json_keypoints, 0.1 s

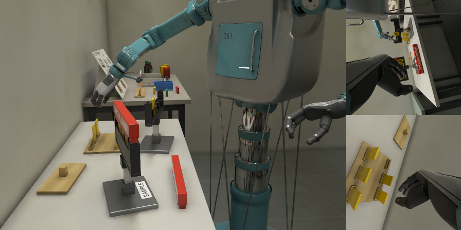R 463 -425 933, -4 -64 -77, 93 26 -26, 18, tips 15 31 124, 22 64 126, 4 63 125. L 236 342 944, 82 4 -58, -17 97 -17, 33, tips 15 -23 124, 21 -71 125, 4 -71 125. Base. Camera 968 765 1216, -57 -78 -26, -80 59 -1
{"right": {"points": [467.2, -348.6, 1025.8, 445.2, -430.0, 938.3, 480.4, -420.1, 928.5], "thumb": [14.8, 30.7, 124.5], "index": [21.7, 63.6, 125.8], "middle": [3.6, 63.4, 125.0]}, "left": {"points": [138.6, 337.3, 1012.9, 232.0, 368.0, 939.0, 241.0, 316.2, 948.2], "thumb": [15.3, -22.8, 124.3], "index": [20.7, -71.0, 125.2], "middle": [3.8, -71.3, 125.4]}, "base": [0.0, 0.0, 0.000]}

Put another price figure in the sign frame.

{"right": {"points": [489.9, -375.6, 1006.5, 449.9, -452.9, 921.8, 486.8, -455.4, 915.0], "thumb": [14.9, 30.8, 124.5], "index": [21.7, 63.3, 125.9], "middle": [3.6, 62.6, 124.9]}, "left": {"points": [138.5, 337.3, 1012.8, 231.9, 368.1, 939.0, 241.0, 316.0, 948.2], "thumb": [15.5, -22.9, 124.3], "index": [20.7, -70.8, 125.2], "middle": [3.8, -71.5, 125.3]}, "base": [0.1, 0.1, 0.000]}
